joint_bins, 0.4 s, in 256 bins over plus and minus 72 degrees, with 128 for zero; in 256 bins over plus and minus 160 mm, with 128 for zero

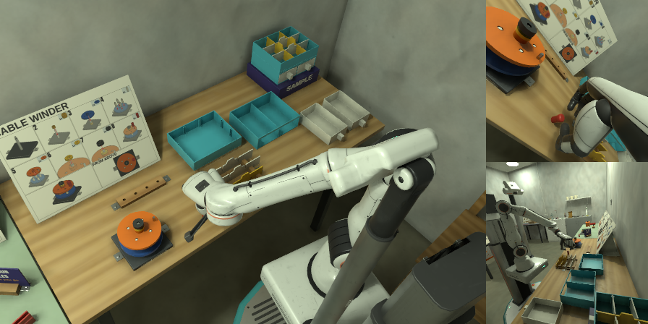R joints -60 -8 134 -71 60 62, 389 268 822, 11 -29 -95, 98 19 5, 20, tips 24 38 155, 24 95 156, 9 62 105, -14 57 94, -30 55 85. Torso joints 334. Base. Camera -264 582 1913, 54 -35 -77, -47 -88 7

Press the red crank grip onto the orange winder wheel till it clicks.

128 129 129 127 127 130 38 128 128 128 128 128 128 128 128 128 128 128 128 128 128 128 128 128 128 128
